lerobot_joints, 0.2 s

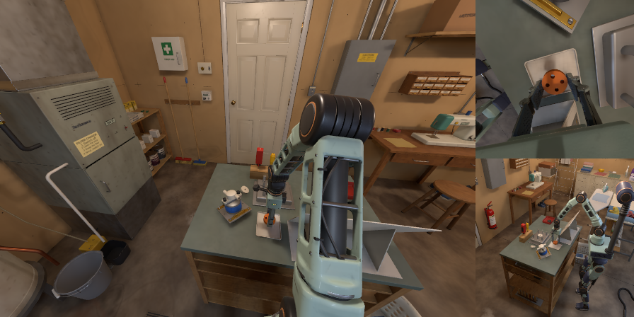R joints 19 36 10 115 -11 30 -76, 462 -86 69, 0 0 -100, 96 -27 0, 57. Torso joints 445. Base. Camera 8 125 740, 82 -10 -56, -12 -99 0
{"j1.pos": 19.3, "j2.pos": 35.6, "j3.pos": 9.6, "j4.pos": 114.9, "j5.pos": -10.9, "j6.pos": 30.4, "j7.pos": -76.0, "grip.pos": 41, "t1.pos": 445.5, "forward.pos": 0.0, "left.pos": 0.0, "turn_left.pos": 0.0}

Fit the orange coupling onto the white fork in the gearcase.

{"j1.pos": 19.5, "j2.pos": 35.6, "j3.pos": 9.7, "j4.pos": 114.6, "j5.pos": -10.9, "j6.pos": 30.6, "j7.pos": -76.2, "grip.pos": 34, "t1.pos": 445.5, "forward.pos": 0.0, "left.pos": 0.1, "turn_left.pos": 0.0}
